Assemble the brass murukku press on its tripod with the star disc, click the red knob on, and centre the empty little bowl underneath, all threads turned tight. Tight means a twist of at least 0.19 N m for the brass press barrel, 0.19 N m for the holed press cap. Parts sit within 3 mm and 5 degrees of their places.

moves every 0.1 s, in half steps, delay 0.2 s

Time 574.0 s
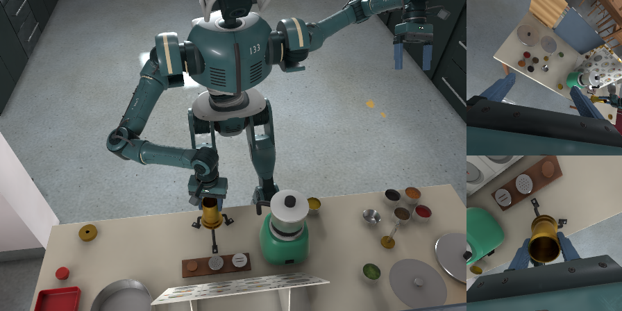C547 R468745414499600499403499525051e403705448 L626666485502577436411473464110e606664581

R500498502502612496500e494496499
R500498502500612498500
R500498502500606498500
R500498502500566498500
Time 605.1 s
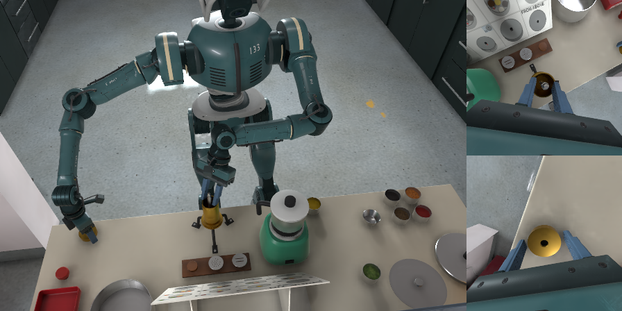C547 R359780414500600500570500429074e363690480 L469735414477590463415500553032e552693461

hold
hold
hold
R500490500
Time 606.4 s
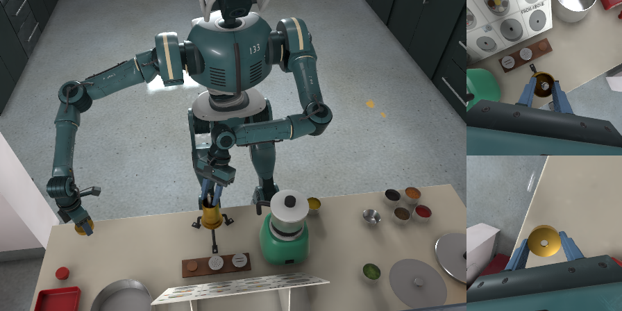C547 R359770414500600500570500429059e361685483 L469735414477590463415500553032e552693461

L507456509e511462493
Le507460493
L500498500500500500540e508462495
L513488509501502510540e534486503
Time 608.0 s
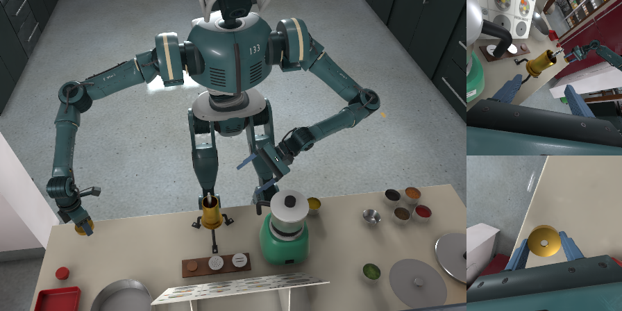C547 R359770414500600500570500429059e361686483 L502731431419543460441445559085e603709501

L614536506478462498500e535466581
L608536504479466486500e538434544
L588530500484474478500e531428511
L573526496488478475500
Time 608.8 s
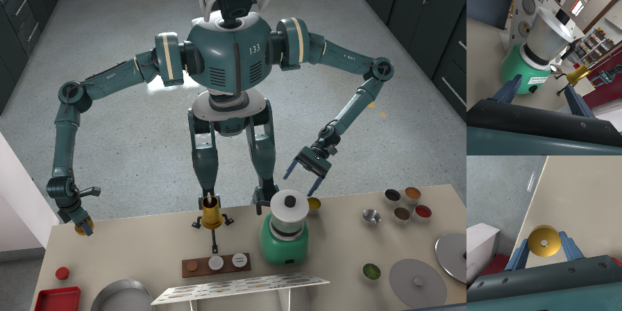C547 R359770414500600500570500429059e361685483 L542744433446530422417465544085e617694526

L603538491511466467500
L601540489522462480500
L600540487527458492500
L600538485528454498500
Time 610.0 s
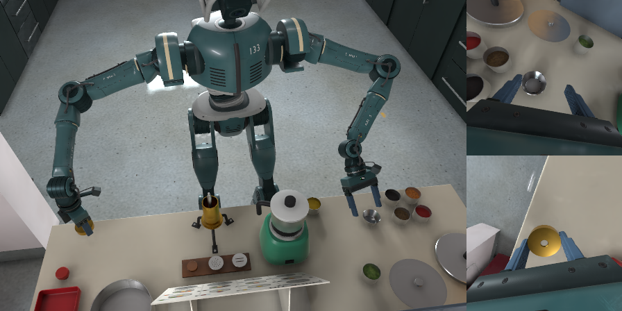C547 R359770414500600500570500429059e361685483 L603766425531570436410499456085e617686514

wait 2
L500500500
R504498498500498500500
R523490492500494500500
R552476484500488500500
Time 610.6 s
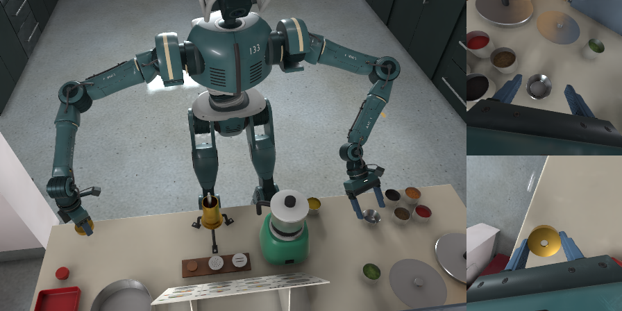C547 R359770414500600500570500429059e361685483 L605767424534571438413500451085e617687513

R580458477500482500500e505490484
R603440473500476500500e510488473
R619424474500468500500e513488471
R624410481500464500500e515488469
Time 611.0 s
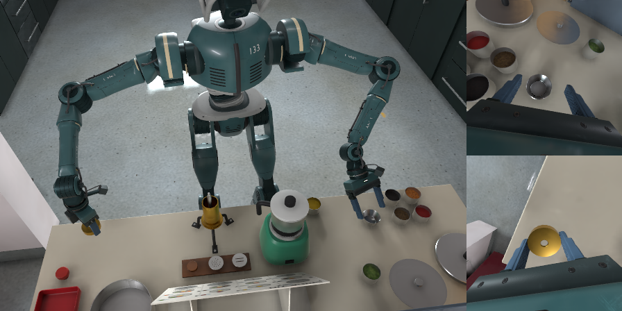C547 R369765411500600500576500435059e362685481 L605767424534571438413500451085e617687513

R621398491500460500500e517484465
R612392500500460500500e517476465
R597396511500462500500e517474467
R577406517502464500500e514478475
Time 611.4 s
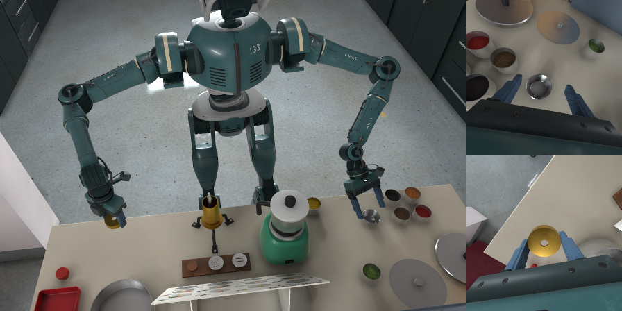C547 R395747406500600499590500456059e365682474 L605767424534571438413500451085e617686513

R559424519502470498500e510478483
R539444517502480498500
R521468512500488500500
R508486503
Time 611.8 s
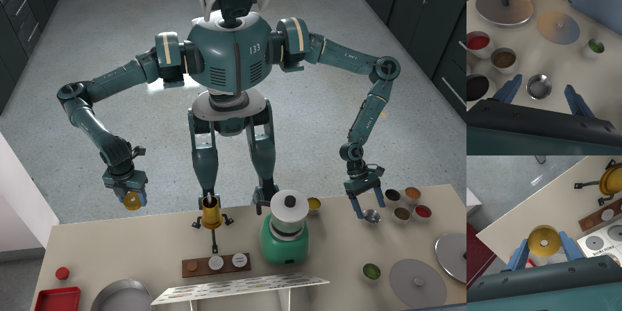C547 R413727409500600500598500481059e368676469 L605767424534571438413500451085e617686513

hold
R500500500
hold
R504500500500498500500
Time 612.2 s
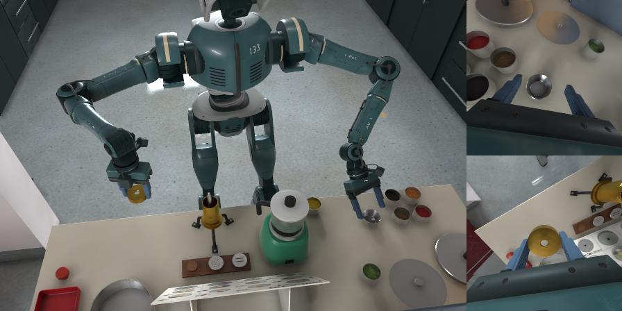C547 R416722410500600500599500486059e368675468 L605767424534571438413500451085e617686513

R526496498500488500500
R553490497500478500500
R573484496500470500500
R581484495500466500500
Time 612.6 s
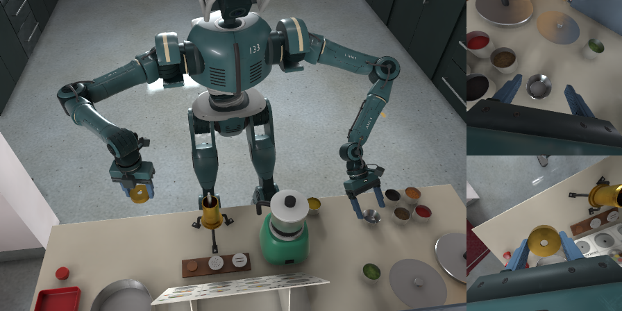C547 R419722410500600500600500492059e369676467 L605767424534571438413500451085e617686513

R583484495500464500500
R583486495500466500500
R583486495500466498500e550490456
R583488495500464498500
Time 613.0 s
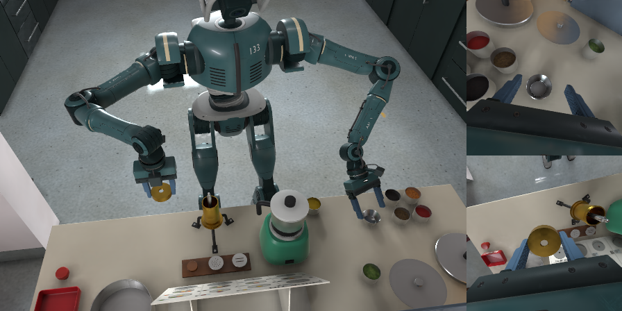C547 R437719409500600500599500517059e378676457 L605767424534571438413500451085e617686513

R585492497500464500500
R585498497500466500500
R584506499500466498500
R582512501500466498500
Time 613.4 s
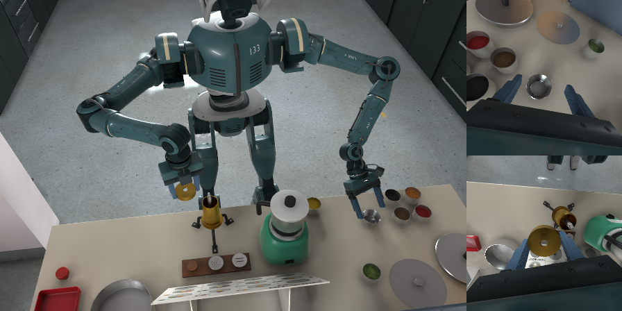C547 R455717408500600500591500542059e390674447 L605767424534571438413500451085e617687513

R570514502500470500500
R554512503500476500500
R530508501498486500500
hold
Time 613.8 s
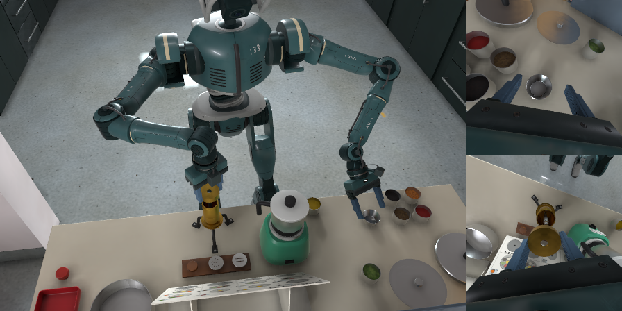C547 R471719408500600501578500562059e403675440 L605767424534571438413500451085e617687513

R500498500500500498500
hold
hold
hold
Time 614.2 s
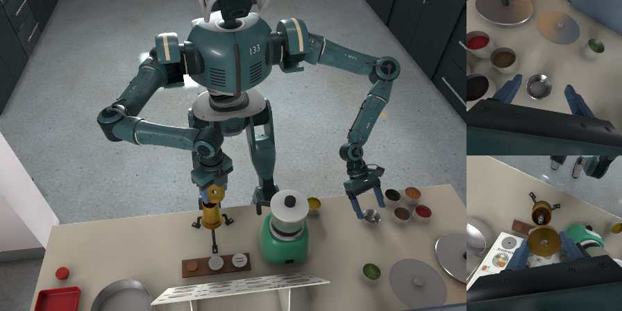C547 R473720408500600500576500565059e406676439 L605767424534571438413500451085e617687513

hold
R484506519
R469512533
R471520530
R484526517
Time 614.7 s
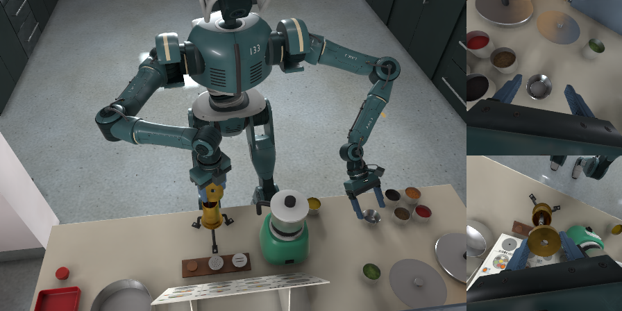C547 R471721410500600500576500565059e405676440 L605767424534571438413500451085e617687513

R495534508
R498538502
R500544500
R500546500
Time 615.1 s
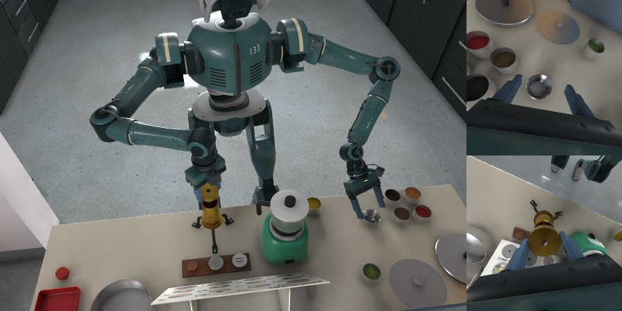C547 R468727414500600500576500565059e399679442 L605767424534571438413500451085e617687513

R500538500
R500526500
R500520500
R500518500
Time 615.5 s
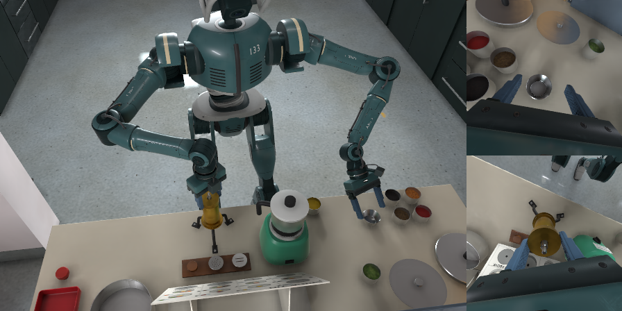C547 R468736414500600500576500565059e399683443 L605767424534571438413500451085e617687513

R500512502
hold
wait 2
R498504500502508502500
R498504500502546502500
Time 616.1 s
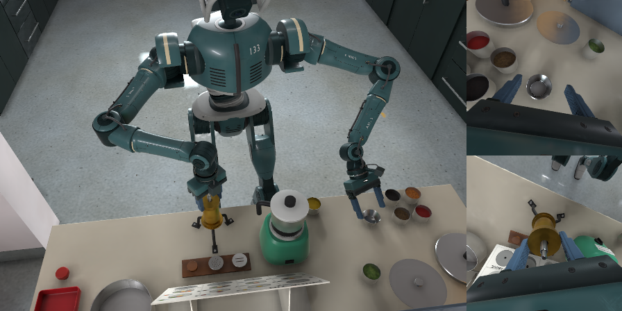C547 R468738414501600500576500565059e399684443 L605767425534571438413500451085e617687513

R498504500500588502500
R498504500500610502500
R498504500500614502500
R498504500500614502500
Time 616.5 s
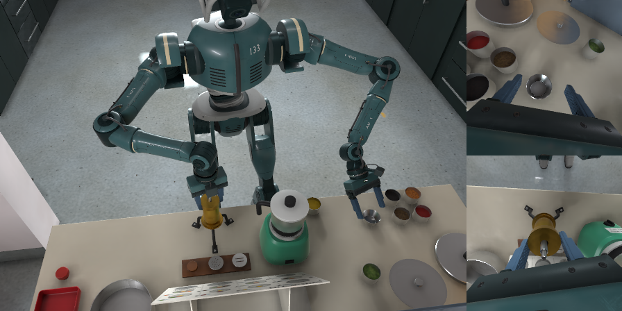C547 R468738414500600500596500528059e399685443 L605767425534571438413500451085e617687513

R498504500502614502500
R498504500502614502500
R498504500502614502500
R498502500500614502500
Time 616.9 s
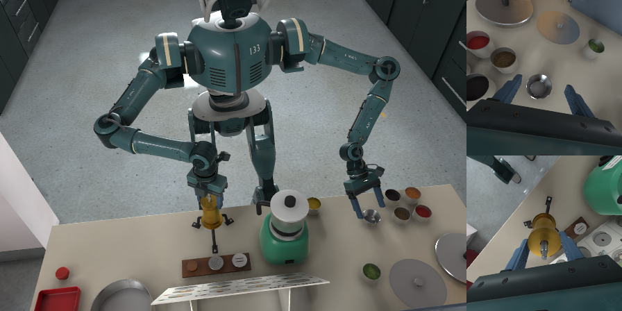C547 R468738414500600500585499447059e399687443 L605767425534571438413500451085e617687513

R498502500502614502500e502502500
R498502500502612502500
R498502500502612502500
R498502500502614502500
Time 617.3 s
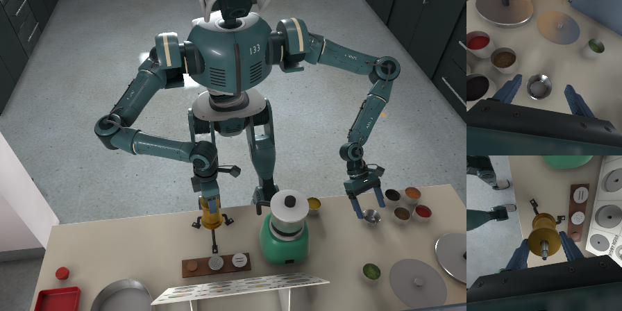C547 R468739414500600499518499402059e400688444 L605767425534571438413500451085e617687513

R498502500502614500500
R498502500502612500500
R498502500502612500500
R498502500502612500500
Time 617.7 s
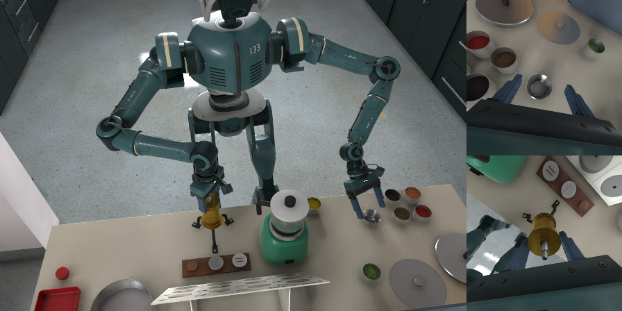C547 R468739414499600499439499421059e400690444 L605767425534571438413500451085e617686513

R498502500502614500500
R498500500502612500500
R498500500502612500500
R498500500500612500500
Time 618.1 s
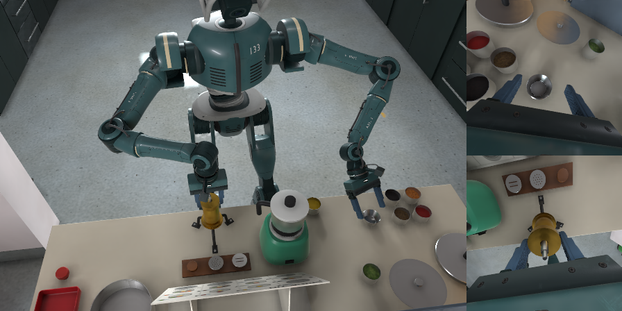C547 R468739414499600500400499492059e401692444 L605767425534571438413500451085e617686513

R498500500500614500500
R498500500500614502500
R498500500502614502500
R498500500502612500500
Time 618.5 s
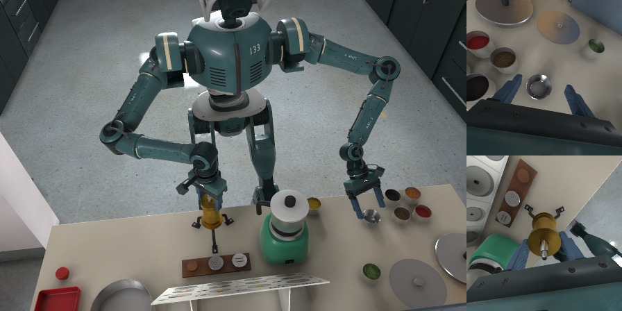C547 R468739414500600500427500569059e401695445 L605767424534571438413500451085e617686513

R498500500502604502500
R498500500502566502500
R498500500502524500500
R498500500502504500500
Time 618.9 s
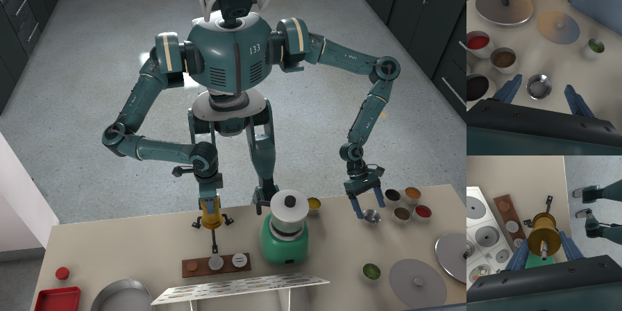C547 R468739414500600500496500600059e402698446 L605767425534571438413500451085e617686513

hold
R498500500502500500511
hold
hold
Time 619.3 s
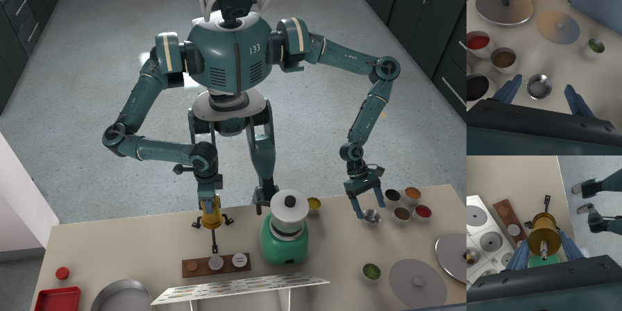C547 R468739414500600500501500600059e402698446 L605767425534571438413500451085e617686513

hold
R502500500500490500500
R500500500500452500500
R500500500500412500500
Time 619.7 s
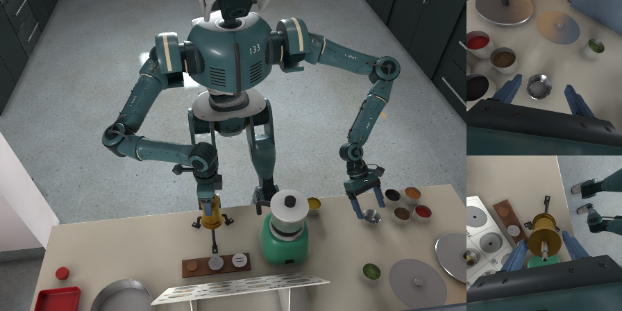C547 R468739414500600501500499600070e402698446 L605767424534571438413500451085e617686513

R500500500500394500500
R500498500498390498500
R500500500500388498500
R500500500500388500500
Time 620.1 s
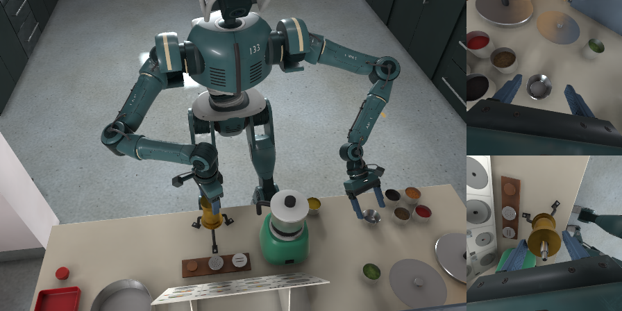C547 R468739414499600501441499581070e402696445 L605767424534571438413500451085e617686513

R500500500498388500500
R500500500498388498500
R500500500500388498500
R500500500500388500500
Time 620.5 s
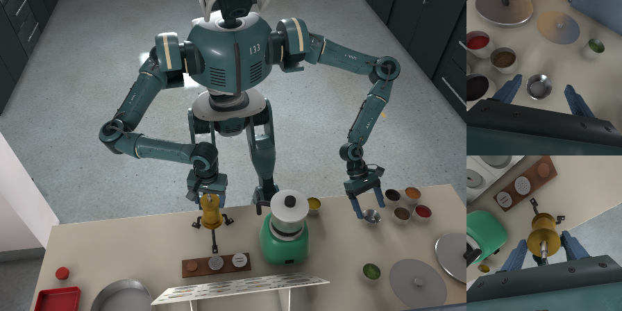C547 R468739414499600500401499511070e401694444 L605767424534571438413500451085e617686513

R500500500500390500500
R500498500500390500500
R500500500500388498500
R500500500500388498500
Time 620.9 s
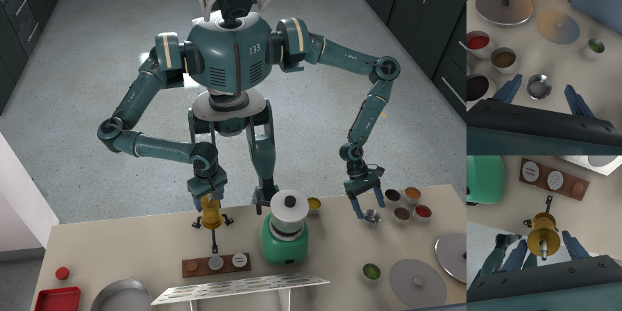C547 R468739414499600500425499434070e401691444 L605767424534571438413500451085e617686513

R500500500500388498500
R500500500500388500500
R500500500500388500500
R502500500500388498500
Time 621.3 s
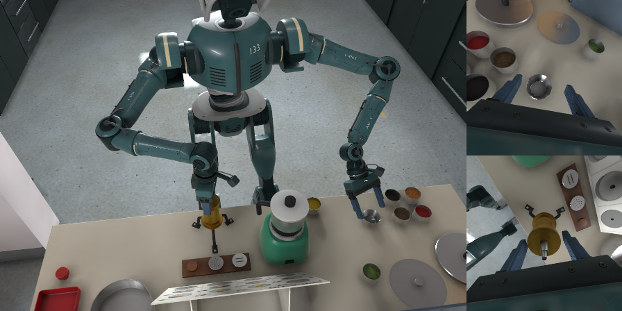C547 R468739414499600500498500400070e400689444 L605767424534571438413500451085e617686513

R500500500500390498500e498486498
R500500500500390498500
R500500500500388500500
R500498500498388500500
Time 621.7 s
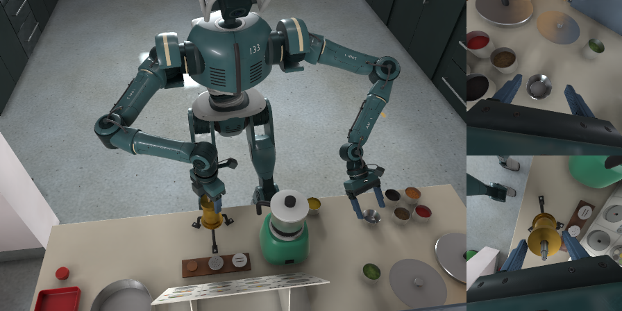C547 R468739414500600500572500431070e400687443 L605767424534571438413500451085e617686513

R500500500500388498500
R500500500500390498500
R500500500500390500500
R500500500500396500479
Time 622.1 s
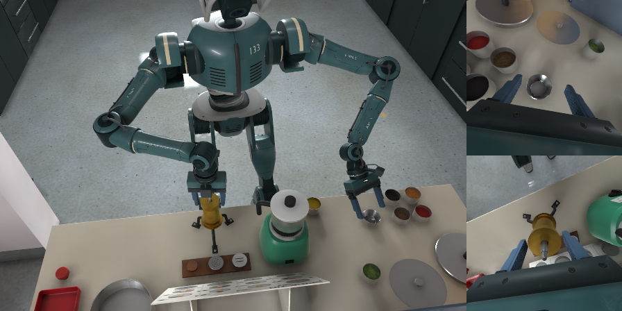C547 R468739414500600500600500507070e399685443 L605767425534571438413500451085e617686513

R500500500500434500500
R500500500500476500500
R500500500500496500500
R500500500500508500500
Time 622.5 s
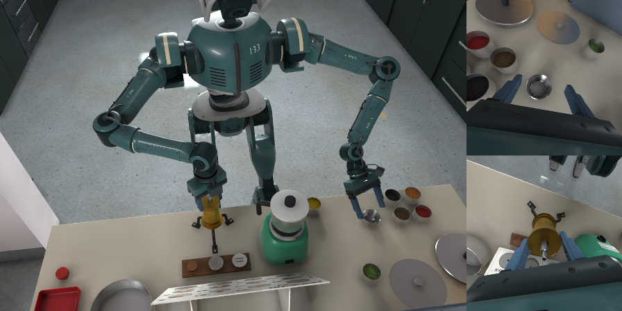C547 R468739414500600500579500562059e400684443 L605767424534571438413500451085e617686513

R500500500500546500500
R500500500500588500500
R498500500500608502500
R498500500500612502500
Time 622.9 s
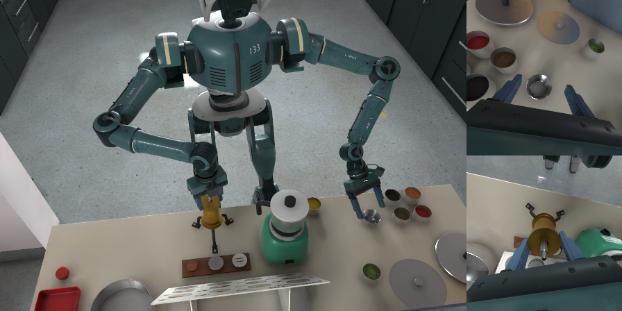C547 R468739414500600500590500543059e400685443 L605767424534571438413500451085e617686513

R498500500500612502500
R498500500500612502500
R498500500500612502500
R498500500502612502500e500500500
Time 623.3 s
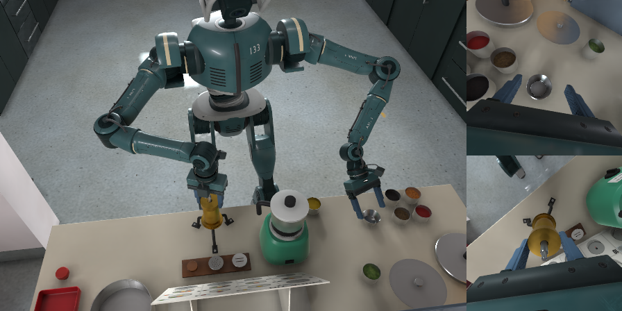C547 R468739414500600500593499462059e399686443 L605767425534571438413500451085e617686513

R498500500502612502500
R498500500502612502500
R498500500502610502500
R498500500502610502500
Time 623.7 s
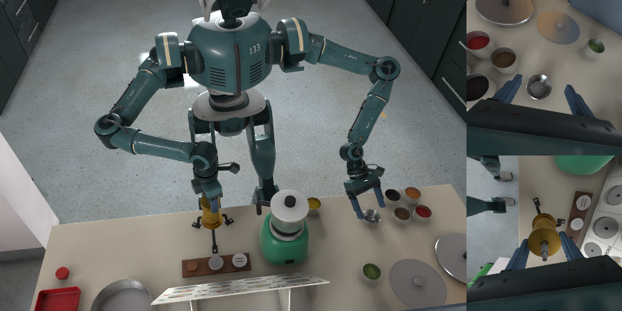C547 R468739414500600499535499406059e400687444 L605767424534571438413500451085e617686513

R498500500502612502500
R498500500502612502500
R498500500502612502500
R498500500502612500500
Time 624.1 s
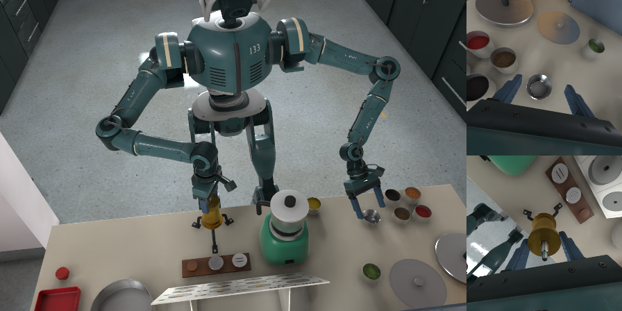C547 R468739414499600499455499411059e400689444 L605767425534571438413500451085e617686513

R498500500500612500500
R498500500500612500500
R498500500500612500500
R498500500502612502500
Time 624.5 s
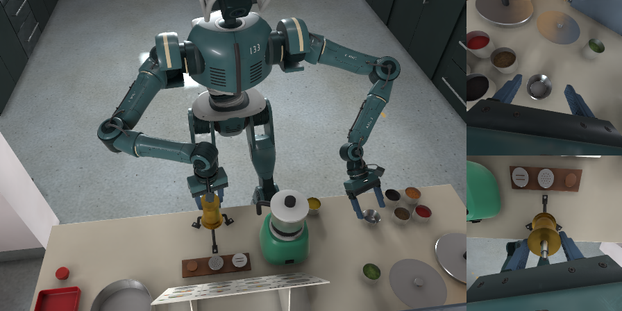C547 R468739414499600500404499473058e401692444 L605767425534571438413500451085e617686513

R498500500502612502500
R498500500500612502500
R498500500500612502500
R498500500502612502500
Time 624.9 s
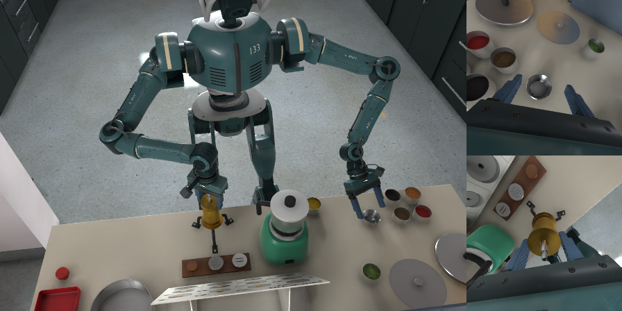C547 R468739414500600500415500553058e401694445 L605767424534571438413500451085e617686513

R498498500502612502500
R498498500502604502500
R498498500502564502500
R498498500502524502500
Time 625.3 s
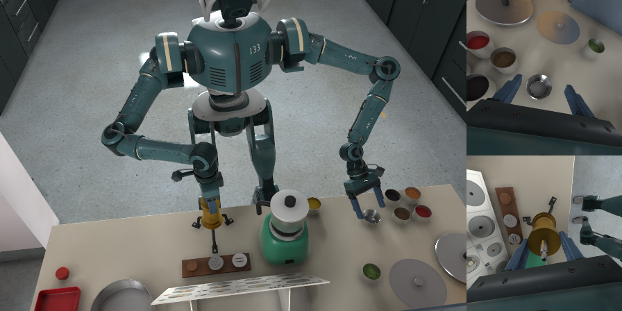C547 R469739414500600500481500598058e402697445 L605767424534571438413500451085e617686513

hold
hold
R498498500502500500511
hold
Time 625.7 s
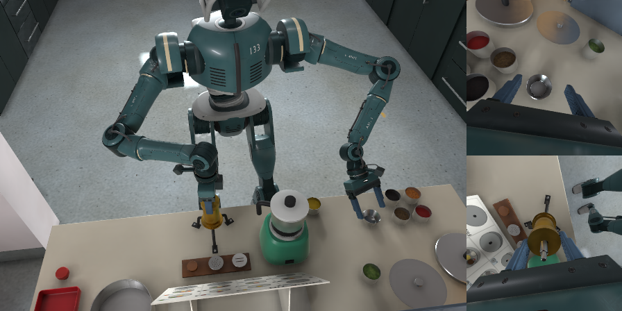C547 R469739414500600500501500600058e402698446 L605767424534571438413500451085e617686513

hold
R500500500
R500500500502490500500
R500500502500452500500
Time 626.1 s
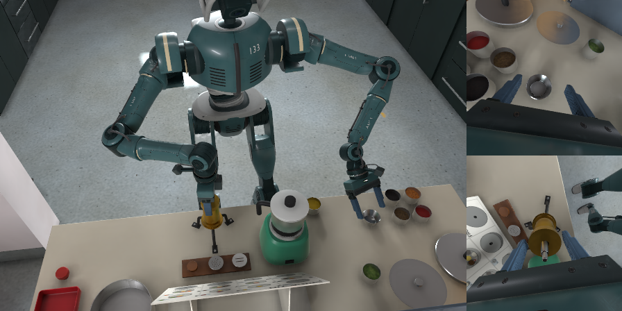C547 R468739414500600500501500600069e402698446 L605767424534571438413500451085e617686513

R502500502500412500500
R502500500500394500500
R500500498500390500500
R498500500500388498500
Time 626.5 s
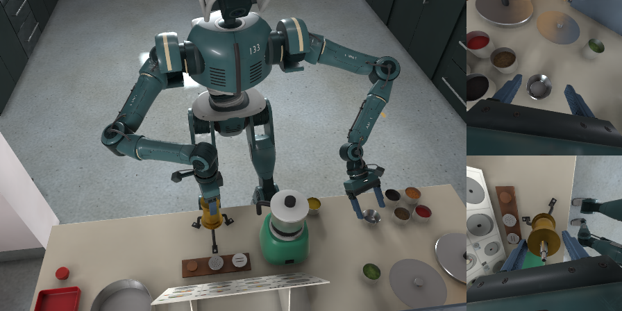C547 R468739414499600501459499591069e402697445 L605767425534571438413500451085e617686513

R500500500498388498500
R500500500498388498500
R500500500500388500500
R500500500500388500500
